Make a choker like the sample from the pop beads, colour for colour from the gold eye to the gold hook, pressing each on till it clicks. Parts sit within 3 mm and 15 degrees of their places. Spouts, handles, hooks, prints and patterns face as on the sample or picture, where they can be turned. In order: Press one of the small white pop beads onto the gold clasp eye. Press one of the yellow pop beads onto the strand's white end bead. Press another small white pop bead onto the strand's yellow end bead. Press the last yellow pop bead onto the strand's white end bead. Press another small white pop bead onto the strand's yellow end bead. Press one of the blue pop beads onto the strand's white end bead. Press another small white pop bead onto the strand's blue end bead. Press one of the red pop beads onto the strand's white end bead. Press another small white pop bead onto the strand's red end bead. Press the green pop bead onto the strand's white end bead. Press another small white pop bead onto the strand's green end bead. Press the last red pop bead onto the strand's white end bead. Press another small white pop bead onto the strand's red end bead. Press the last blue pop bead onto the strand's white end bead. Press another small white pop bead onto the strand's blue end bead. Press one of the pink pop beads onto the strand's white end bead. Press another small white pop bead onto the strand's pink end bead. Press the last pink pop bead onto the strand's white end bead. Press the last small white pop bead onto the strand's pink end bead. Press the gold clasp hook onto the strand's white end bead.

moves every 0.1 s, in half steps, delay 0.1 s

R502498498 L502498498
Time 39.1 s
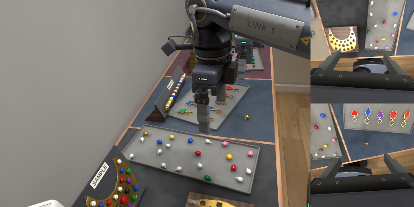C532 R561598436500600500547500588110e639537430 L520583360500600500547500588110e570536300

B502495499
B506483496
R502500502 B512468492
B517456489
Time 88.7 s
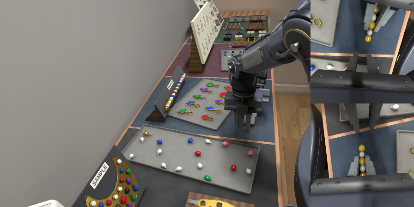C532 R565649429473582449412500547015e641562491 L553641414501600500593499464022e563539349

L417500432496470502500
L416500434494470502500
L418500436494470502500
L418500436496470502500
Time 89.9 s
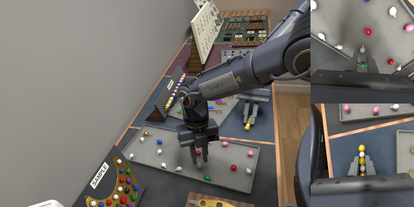C532 R565649429473582450412500547015e641562491 L514642383501600493599500513022e558541339

hold
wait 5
L502508500
L502516500500502500500
L500526498500504500500
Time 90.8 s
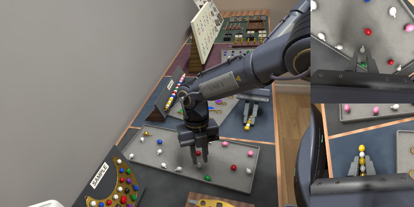C532 R565649429473582450412500547015e641562491 L514643383501600493599500513022e558541339

L500530498500504500500
L502526498
L502516498500502500500
hold
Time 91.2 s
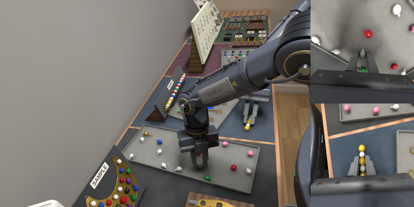C532 R565649429473582450412500547015e641562491 L514649383501600493599500510022e555543341

hold
hold
L502498500500500500478
hold
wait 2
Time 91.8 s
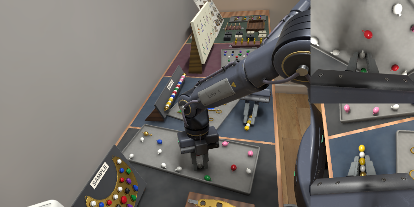C532 R565649429473582450412500547015e641562491 L514649383501600493600500510022e555543341

L500500498
hold
hold
hold
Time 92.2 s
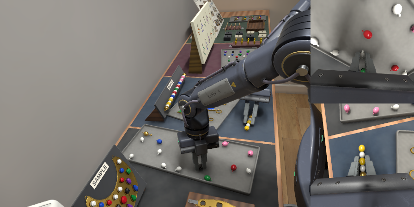C532 R565649429473582450412500547015e641562491 L514649383501600493600500510012e555543341

hold
hold
hold
hold
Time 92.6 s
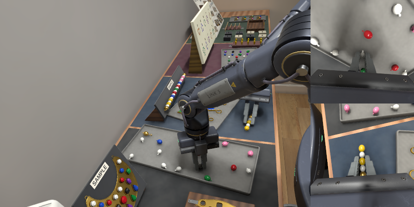C532 R565649429473582449412500547015e641562491 L514649383501600493600499510012e555543341

hold
L500490498
L502480498
L504468500
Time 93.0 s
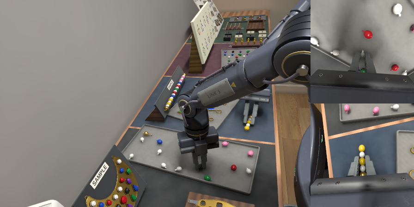C532 R565649429473582449412500547015e641562491 L514649383501600493600500510012e555543341

L510462505502502500500
L525468516502510500500
L542478529502518500500
L563492543502526498500
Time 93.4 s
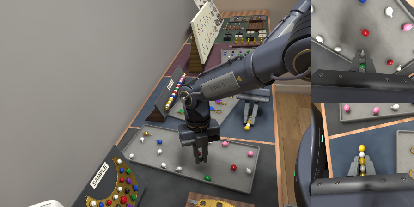C532 R565649429473582450412500547015e641562491 L516642384501600494600500507012e559541338

L579498552504530498500
L588500556504534498500
L586498556504534498500
L586498558504534498500
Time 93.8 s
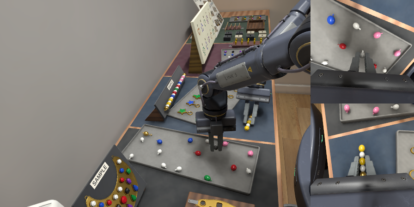C532 R565649429473582449412500547015e641562491 L530642395500600496599499487012e561539340

L588500558504534498500
L584502554504532498500
L577504552504530500500
L561514544504522500500
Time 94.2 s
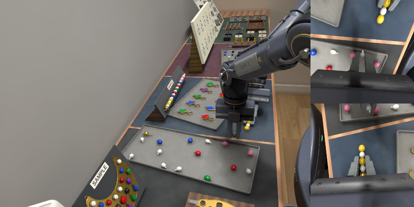C532 R565649429473582449412500547015e641562491 L547642407500600498593499464012e563539345

L544526533504514500500
L527534522502508498500
L515532515
L507526511
